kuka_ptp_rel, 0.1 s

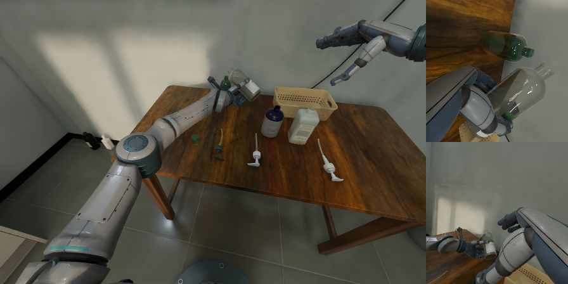R joints 152 71 53 92 -24 -55 14, 569 -250 337, 24 63 -74, 85 23 47, 93, tips 15 -10 122, 21 103 119, 4 105 123, -13 105 119, -28 102 98. L joints 89 4 85 39 82 18 -23, 832 -89 116, 64 -73 24, -46 -12 88, 64, tips 14 -8 123, 21 -86 123, 3 -87 124, -13 -87 120, -28 -84 106. Torso joints 588. Camera 130 6 493, 68 5 -73, 7 -100 0

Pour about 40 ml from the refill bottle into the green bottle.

L: PTP_REL {A1 -0.01, A2 -0.01, A3 0.03, A4 -0.02, A5 0.02, A6 0.01, A7 -0.05}
L: GRIP(48.9)
